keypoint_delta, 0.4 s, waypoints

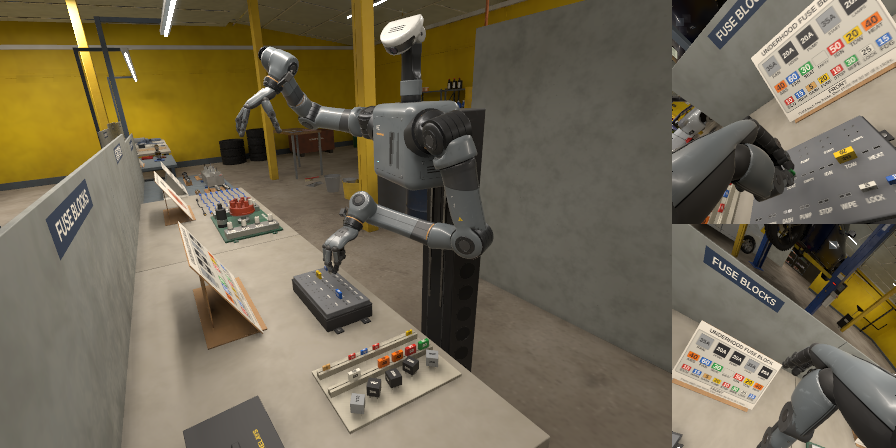R -251 79 1164, 0 100 0, -96 0 -28, 96, tips 17 -13 122, 29 106 123, 6 107 125, -18 107 121. L -38 502 1000, -8 99 -7, 74 11 67, 0, tips 16 -40 123, 24 -55 125, 6 -54 125, -14 -42 56. Base. Camera 626, -2 33 94, 100 6 0

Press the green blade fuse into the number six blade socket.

R500500500 L499527555500499503495499511t509456470i498526486m500524484r500500501
